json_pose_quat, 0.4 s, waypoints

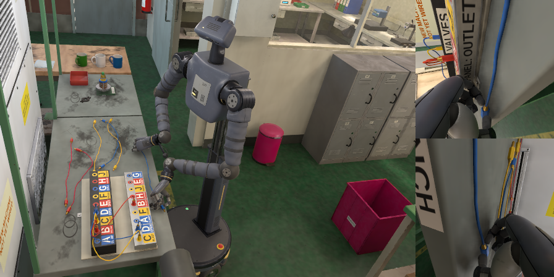R 269 -307 -3, -13 -76 -64, 99 -10 -9, 10, tips 17 28 107, 18 62 107, 6 44 74, -10 40 66, -21 39 60. L 404 185 -3, 6 77 -64, -98 15 9, 10, tips 17 -28 107, 18 -62 107, 6 -43 74, -10 -40 66, -21 -39 60. Base. Camera 1097 1164 1237, -57 -61 -55, -79 60 14
{"right": {"position": [0.269, -0.307, -0.003], "rotation": [0.253, 0.657, 0.623, -0.341], "gripper": 0.010, "thumb": [0.017, 0.028, 0.107], "index": [0.018, 0.062, 0.107], "middle": [0.006, 0.044, 0.074], "ring": [-0.010, 0.040, 0.066], "little": [-0.021, 0.039, 0.060]}, "left": {"position": [0.404, 0.185, -0.003], "rotation": [0.294, -0.575, 0.698, 0.309], "gripper": 0.010, "thumb": [0.017, -0.028, 0.107], "index": [0.018, -0.062, 0.107], "middle": [0.006, -0.043, 0.074], "ring": [-0.010, -0.040, 0.066], "little": [-0.021, -0.039, 0.060]}, "base": [0.000, 0.000, 0.000]}

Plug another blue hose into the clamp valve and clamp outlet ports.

{"right": {"position": [0.267, -0.307, -0.007], "rotation": [0.281, 0.668, 0.612, -0.317], "gripper": 0.001, "thumb": [0.017, 0.033, 0.107], "index": [0.018, 0.056, 0.108]}, "left": {"position": [0.401, 0.185, -0.008], "rotation": [0.316, -0.588, 0.690, 0.279], "gripper": 0.001, "thumb": [0.017, -0.033, 0.107], "index": [0.018, -0.057, 0.108], "middle": [0.006, -0.044, 0.074], "little": [-0.022, -0.040, 0.059]}}
